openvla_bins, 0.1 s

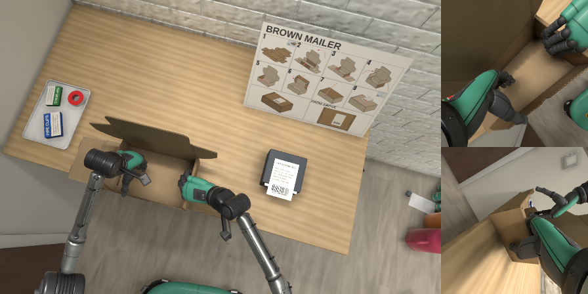R -85 116 994, -11 -27 96, -99 -2 -12, 3, tips 15 41 123, 20 61 124, 4 58 124, -13 56 121, -27 59 109. L -262 99 945, -18 65 74, -34 67 -67, 87, tips 15 5 124, 21 -98 125, 4 -98 125, -12 -98 121, -28 -98 106. Base. Camera 1874, 0 -25 -97

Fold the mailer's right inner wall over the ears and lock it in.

128 128 128 128 128 128 0 128 128 128 128 128 128 128 128 128 128 128 128 128 128 128 128 128 128 128 128 128 231 128 128 128 128 128 128 128 128 128 128 128 128 128 128 128 128 128 128
